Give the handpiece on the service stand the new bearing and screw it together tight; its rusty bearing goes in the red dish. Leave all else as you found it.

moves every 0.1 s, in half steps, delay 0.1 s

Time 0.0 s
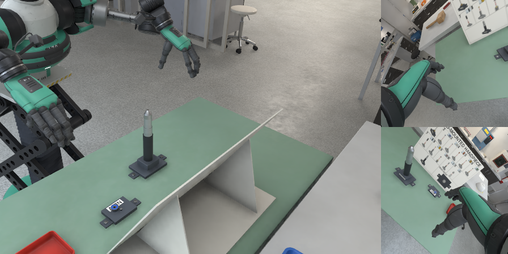C534 R424618419500600499590499457096t515488623i521606624m504606625r487607622l472604602e317582431 L494619515500600500409500543096t515512623i521394624m504394625r487393622l472396602e465608602

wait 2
Li501500500r500511501l500502501
Li502500500m501500500r500542494l502524507
Li502500500m502500500r502563467l506554496
Lr503549448l507560468
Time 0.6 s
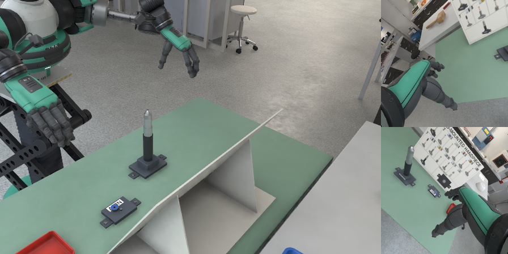C534 R424618419500600499590499457096t515488623i521606624m504606625r487607622l472604602e317582431 L494619515500600500409500543096t515512623i522395624m505394625r487424619l473412608e465608602

Lr502522458l505537455
Ll501510466
Ll500500486
Lr500500498l500498495
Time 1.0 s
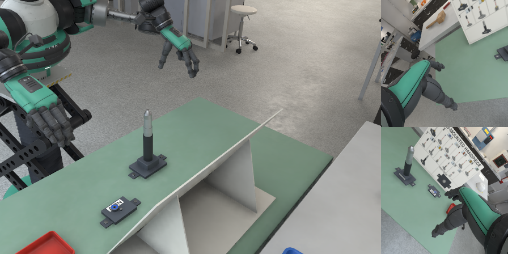C534 R424618419500600499590499457096t515488623i521606624m504606625r487607622l472604602e317582431 L494619515500600500409500542096t515512623i523394624m506394625r490461571l478462564e465608602

Rm500498500 Lr500500498l501500498
Ri498500500m500481499r500489501l500498501 Lr500500498l501500498
Ri496500500m500456485r500458494l502476507 Lr500500498l500500498
Ri495500500m502446462r502437467l506446496
Rm502460457r503451448l507440468
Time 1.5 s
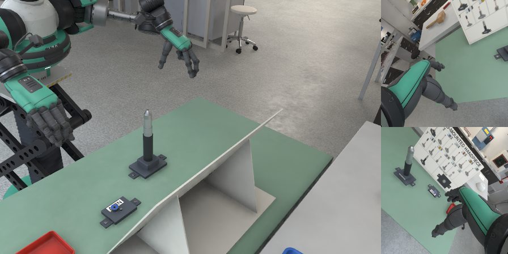C534 R424618419500600499590499457085t515488623i518605624m504571617r487575620l473588608e317582431 L494619515500600500409500543096t515512623i523394624m506394625r490461568l479461560e465608602

Ri498500500m502484470l505463455 Lr500499499
Rl501490466
Rm500499494l500500486 Lr500499499
Ri500499500m500499496r500500495l500501494 Li501502501
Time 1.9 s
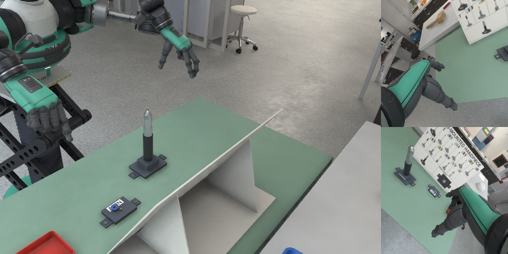C534 R424618419500600499590499457072t515488623i515605624m506544578r490540571l478538564e317582431 L494619515500600500409500543096t515512623i523394624m506394625r490460567l478461559e465608602

R500498500t500506501i500494501m500500497 L500498500t500494501i500509501m500506500
R500496500t500511501i500489501 L500496500t500489501i500514501m500512500
Rt500512501i500486498 Lt500488501i500512500m500512500
Rt500511499i500486492 Lt500487500i500510500m500512500
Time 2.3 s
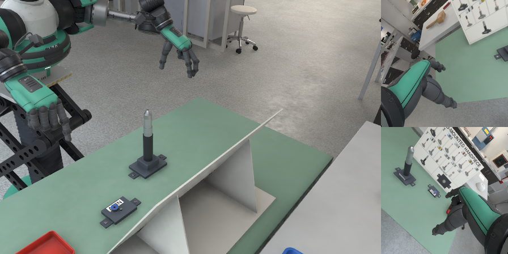C534 R424618419500600499590499457059t515496624i515596625m506544575r490540566l479539560e317582431 L494619515500600500409500543084t515504624i523407626m506403625r490460566l478461559e465608602

Rt500511493i500486484 Lt500488500i500511500m500512500
Rt500513485i500489486 Lt500487500i500511500m500512500
Rt500510484i501490491 Lt500488500i500511500m500512500
Rt501508489i502490497 Lt500489500i500512500m500512500
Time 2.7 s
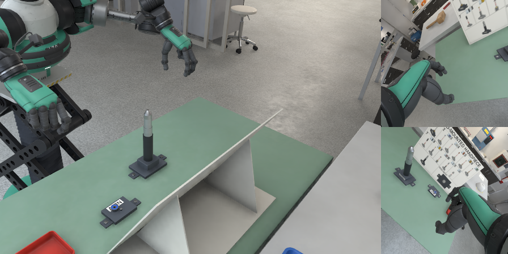C534 R424618419500600499590499457035t516511617i516578610m506544575r490540566l479539560e317582431 L494619515500600500409500543058t515490624i523419626m506416625r490460566l478461559e465608602

Rt501511495i501495499 Lt500490500i500505500m500511500 B502499498
Rt501510498i500495500 Lt500493500i500505500m500505500 B508498491
Rt501506500i500499500 Lt500497500m500503500 B516496482
Rt500504499i501492498m500500498r500501498l500500498 Lt500501500i500502500 B523493474
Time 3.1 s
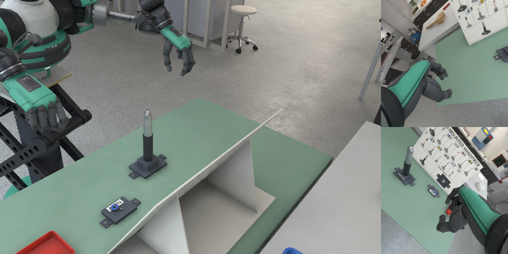C534 R423618418501600499590499456019t517523606i517570607m506544575r490540566l479539560e317582431 L494619513500600500410500543034t515478624i523428626m506429625r490460566l478461559e466608600

Rt499496500i500498500m500500499r500501500l501500500 Lt501492498i500506498m500506498r500500498l500500499 B529491468
R501502496t500501500i500498501m500500501 Lt500498500i500501500m501501500r500500499l501500500 B534489463
Rt501502500m500500501r500500501l500500501 Lt500494499i500503499m500502499 B536489460
Rt501504500 Lt499503501i500497501m500498501r500500501l500500501 B536489459
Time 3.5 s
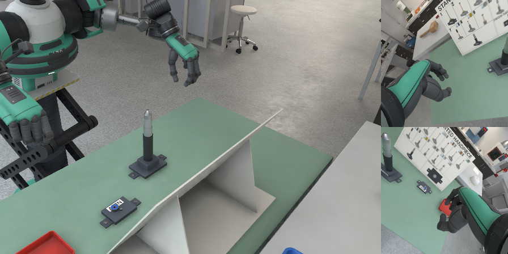C534 R419618401500600499585499447015t517525606i517566608m506544574r490541566l479539560e314582425 L500619488500600500415500553026t516474624i523433625m506432625r490460565l479461559e483608575

Rt500506498i501493497m500500499r500500499l500500499 B534489461
Rt500501500i500500499m500500501r499500500l501500500 B530490465
Ri500502500m500500501 Lt500501500 B525492471
B519494478
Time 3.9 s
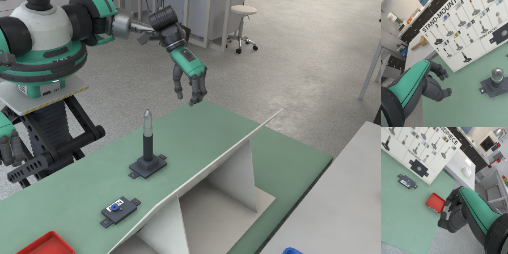C534 R412618385500600499578500438009t517530606i518564607m506543574r490540566l479539560e310582421 L503619462500600501421500562030t515476624i523431626m506431625r490460566l478461560e495608552

B512497487
Rr501500500
hold
hold
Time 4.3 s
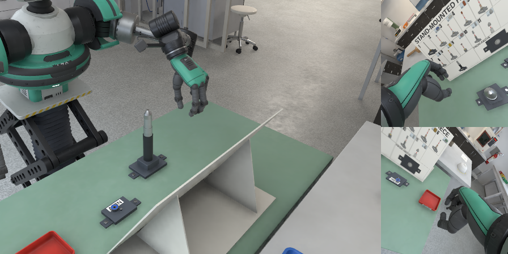C534 R410618380500600499576500435011t517528606i518566607m506543575r490540566l479539560e310582420 L503619454500600501424500564030t515476624i523431626m506431625r490460566l478461560e497608546

hold
L500500498
hold
hold
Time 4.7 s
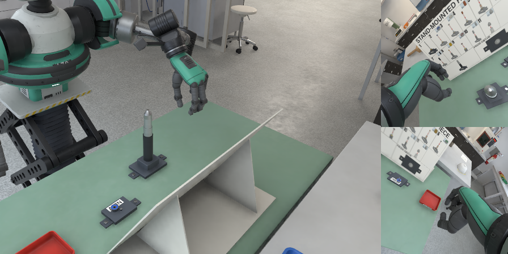C534 R410618381500600499576499435011t517528606i518566607m506543575r491540566l479539560e310582420 L503619455500600500424500564030t515476624i523431626m506431625r490460566l478461560e497608547

hold
hold
hold
hold
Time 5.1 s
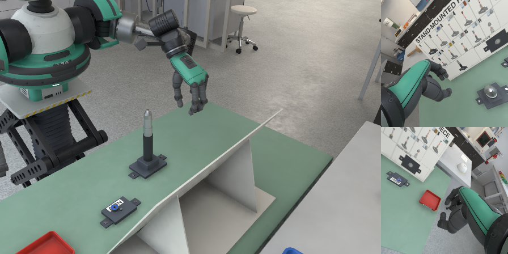C534 R410618381500600499576499435011t517528606i518566607m506543575r491540566l479539560e310582420 L503619455500600500424500564030t515476624i523431626m506431625r490460566l478461560e497608547

R502502498498498500500
R501504496494496501500
R505508493490492499500
R509510489484488498500e501518496
R512514486480484498500e501526494
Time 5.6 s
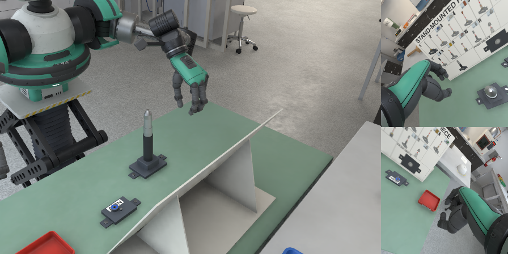C534 R411619379500600494579496439011t517528606i518566607m506543575r491540566l479539560e310583419 L503619455500600500424500564030t515476624i523431626m506431625r490460566l478461560e497608547

R518518486474480499500e503524494
R525520487468474500500e503526494
R531520490464468500500e503528494
R539518493458464501500e505532491
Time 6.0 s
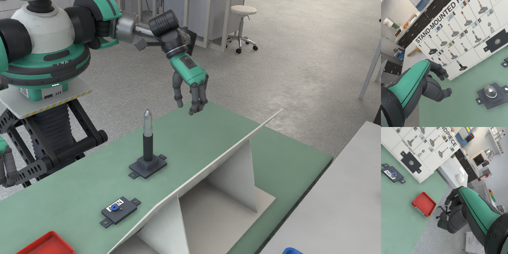C534 R414623375502597477587487452011t517528606i518566607m506543575r491540566l479539560e310588418 L503619455500600500424500564030t515476624i523431626m506431625r490460566l478461560e497608547

R550514500452460500500e511534489
R562504508443454499500
R568494516437448498500
R577474523429446495500e518528486
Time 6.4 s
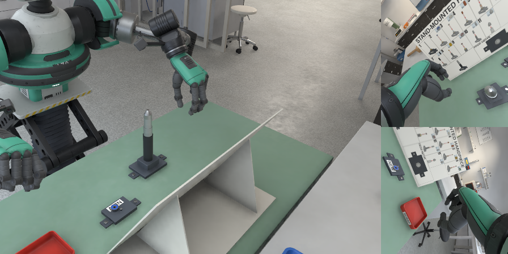C534 R427625374515580442597476493012t517528606i518566607m506543575r491540566l479539560e313598415 L503619455500600500424500564030t515476624i523431626m506431625r490460566l478461560e497608547

R580456528418444492500
R585434538402438490500
R579424549394438491500e525520489
R567414556386442488500e521508489
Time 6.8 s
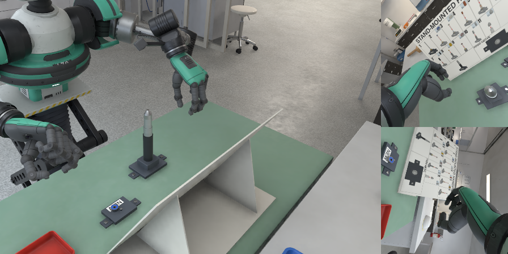C534 R445612380548532418588486546012t517528606i518566607m506543575r491540566l479539560e318603413 L503619455500600500424500564030t515476624i523431626m506431625r490460566l478461560e497608547

R555412568377442487500
R542424581372444490500
R529438591366446488500
R518464598364448489500
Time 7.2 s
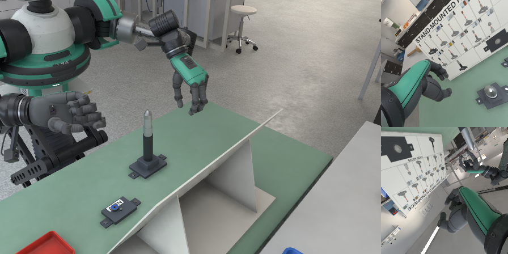C534 R458592397578462450562539568012t517528606i518566607m506543575r491540566l479539560e322603411 L503619455500600500423500564030t515476624i523431626m506431625r490460566l478461560e497608547

R506492598364452491500
R499518593366454492500
R494540579368454494500e519492492
R488558564372456496500e517488492
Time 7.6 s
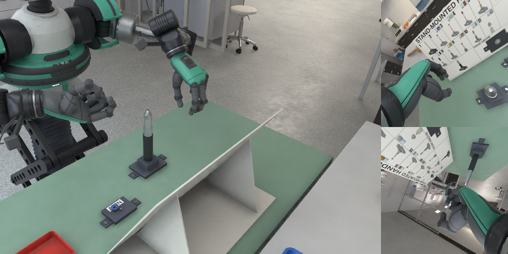C534 R459591418581445521549583528012t517528606i518566607m506543575r491540566l479539560e325603409 L503619455500600500424500564030t515476624i523431626m506431625r490460566l478461560e497608547

R483566544377456497500e515490492
R483574524383458498500e515494492
R482572502389460500500e517492494
R482570486394462503500
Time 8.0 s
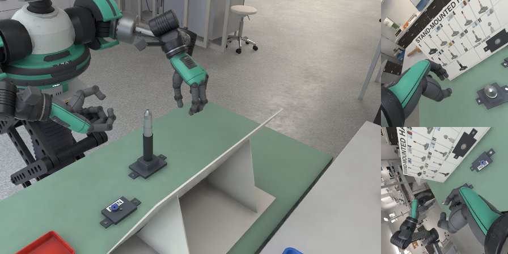C534 R456607430563493577551579465012t517528606i518566607m506543575r491540566l479539560e328601408 L503619455500600500423500564030t515476624i523431626m506431625r490460566l478461560e497608546

R482562470400464506500
R482556456406468510500
R483544446413472511500
R482534440421474514500
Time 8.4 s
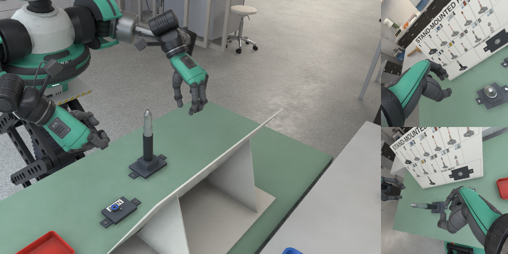C534 R450624422538562569563538432012t517528606i518566607m506543575r491540566l479539560e332600406 L503619455500600500424500564030t515476624i523431626m506431625r490460566l478461560e497608547

R482522438429478515500e512486497
R484514439435482516500
R485506443443484515500
R486500449451488514500
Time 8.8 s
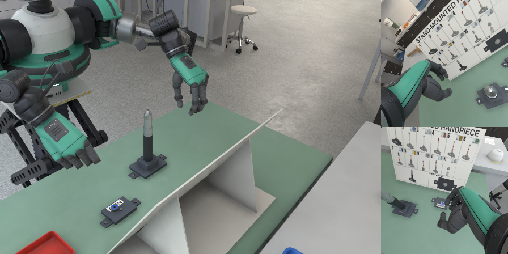C534 R446630409522590538570513430012t517528606i518566607m506543575r491540566l479539560e334598406 L503619455500600500424500564030t515476624i523431626m506431625r490460566l478461560e497608547

R489496457459490513500
R490496465469492510500
R493494473477496507500
R494494483485498506500
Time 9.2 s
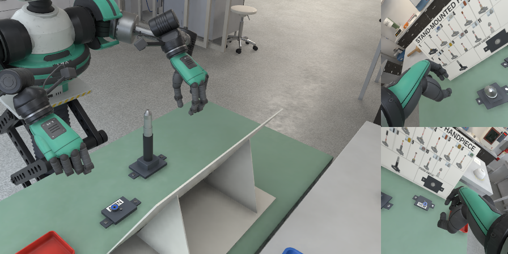C534 R443630399510599511575499434012t517528606i518566607m506543575r491540566l479539560e336597405 L503619455500600500424500564030t515476624i523431626m506431625r490460566l478461560e497608547

R497496492490498503500
hold
R500500500500500500500
hold
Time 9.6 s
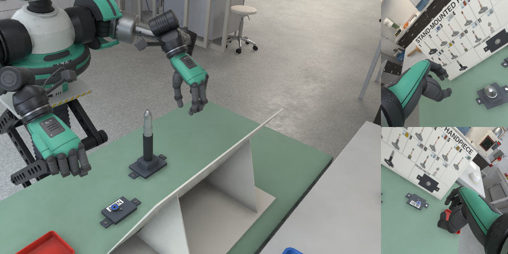C534 R442629396507600503576496435012t517528606i518566607m506543575r491540566l479539560e336597405 L503619455500600500424500564030t515476624i523431626m506431625r490460566l478461560e497608547

R500500502
hold
hold
hold
R500498502
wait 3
L494498499500506500500
L488494498500514500500
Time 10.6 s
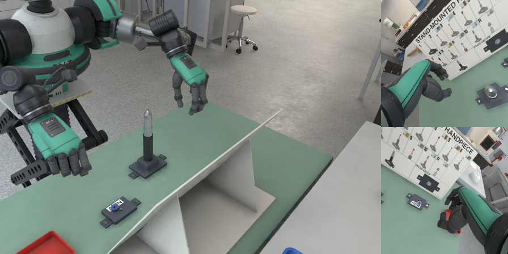C534 R442629396507600503576497435012t517528606i518566607m506543575r491540566l479539560e336597405 L503619455500600500424500564030t515476624i523431626m506431625r490460566l478461560e497608547

L481492496500524500500
L475488493500532500500
L471488492500536500500
L469488492498538500500
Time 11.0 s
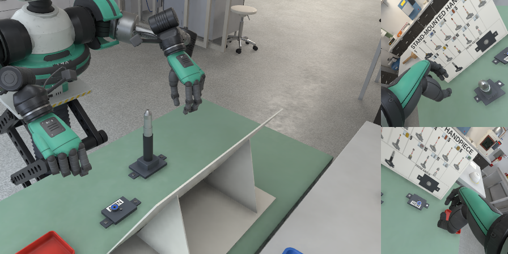C534 R442629396507600503576497435012t517528606i518566607m506543575r491540566l479539560e336597405 L499618454500600501435500576030t515476624i523431626m506431625r490460566l478461560e497608547

L469488492498538500500
L471488494500538500500
L473488493500538502500
L475490493500536502500
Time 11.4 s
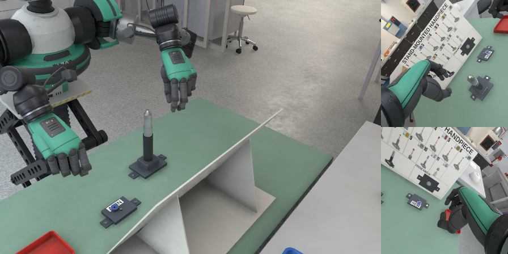C534 R442629396507600503576497435012t517528606i518566607m506543575r491540566l479539560e336597405 L492615452501600500462500593030t515476624i523431626m506431625r490460566l478461560e497609547

L477492493498536500500
L477492493498538500500
L467490492500538500500
L456488489500538500500
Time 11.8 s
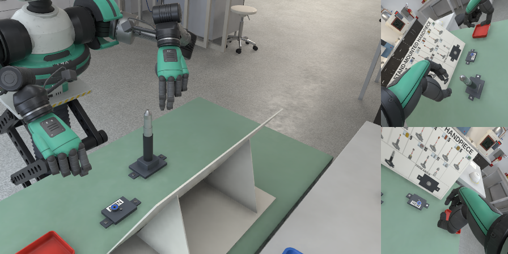C534 R442629396507600503576497435012t517528606i518566607m506543575r491540566l479539560e336597405 L487613451500600500489500599030t515476624i523431626m506431625r490460566l478461560e497609545

L458492489500536500500
L469500490500534502500
L479512495500522502500e498504496
L488518498500510500500
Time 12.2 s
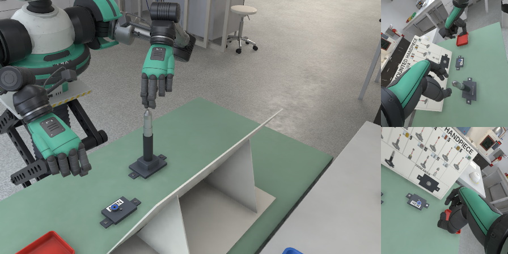C534 R442629396507600503576497435012t517528606i518566607m506543575r491540566l479539560e336597405 L479612449500600500513500599030t515476624i523431626m506431625r490460566l478461560e496610541

L494514501500504500500
hold
hold
hold
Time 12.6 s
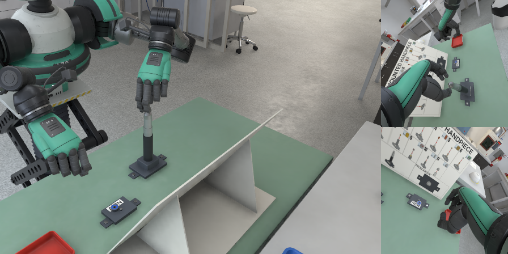C534 R442629396507600503576497435012t517528606i518566607m506543575r491540566l479539560e336597405 L477615448500600500518500598030t515476624i523431626m506431625r490460566l478461560e495611542

hold
L500504500500534500500
L500510502500568500500
L500512500498582500500
L500512500498582500500
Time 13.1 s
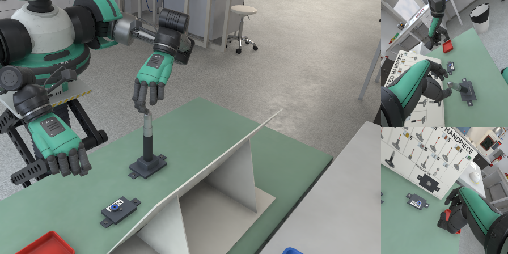C534 R442629396507600503576497435012t517528606i518566607m506543575r491540566l479539560e336597405 L477617449500600500555500584030t515476624i523431626m506431625r490460566l478461560e494611538

L498512500500582500500
L498510500500582498500
L498510500500584498500e481468444
L500510500500584498500e484448450
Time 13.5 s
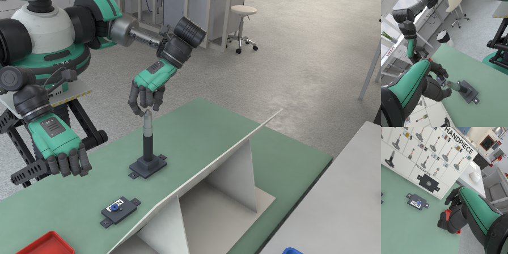C534 R442629396507600503576497435012t517528606i518566607m506543575r491540566l479539560e336597405 L477619449500600500593500536030t515476624i523431626m506431625r490460566l478461560e490608527

L500510500500582500500e482432454
L500510500498580500500t500497500i500504500m500503500e476430453
L500508500498572498500t500495500i500506500m500505500e471434457
L500508500498562498500t500495500i500506500m500505500e471428461
